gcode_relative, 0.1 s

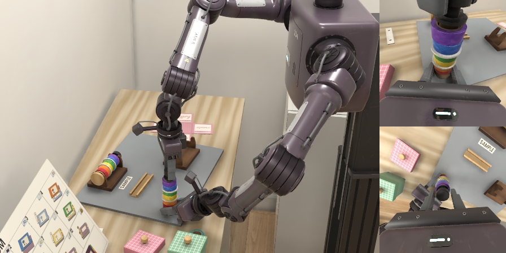R 480 88 154, 0 0 -100, 17 -99 0, 41. L 479 89 26, 64 -58 -50, -67 -74 0, 42. Base. Camera 518 1576 1171, -5 -86 -50, -100 6 1

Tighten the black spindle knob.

T1 G91 G1 X0.3 Y-0.4 Z0.0 A-0.1 B0.1 C11.9 S40.8
T2 G91 G1 X0.0 Y0.0 Z0.0 A0.0 B0.0 C0.0 S32.6
